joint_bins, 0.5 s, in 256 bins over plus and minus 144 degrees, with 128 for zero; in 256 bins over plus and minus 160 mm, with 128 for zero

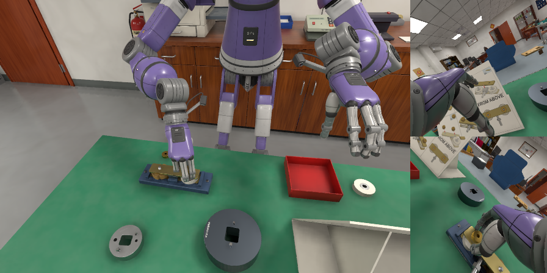R joints 57 38 -54 99 32 -60 30, 521 -123 59, -1 -1 -100, 93 36 -1, 34, tips 15 22 124, 23 71 125, 7 72 125, -10 40 66. L joints 42 42 -27 127 3 -78 57, 530 217 227, 43 2 -90, -88 -22 -42, 96, tips 15 12 123, 21 -106 124, 4 -106 125, -13 -107 122. Torso joints 468. Base. Camera 912 40 534, -74 -20 -65, -22 97 -5

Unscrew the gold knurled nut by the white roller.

126 109 134 121 100 94 169 92 128 128 128 129 128 128 128 128 128 128 128 128 128 128 128 128 128 128 128 255 128 128 128 128 128 128 128 128 128 128 128 128 128 128 128 128
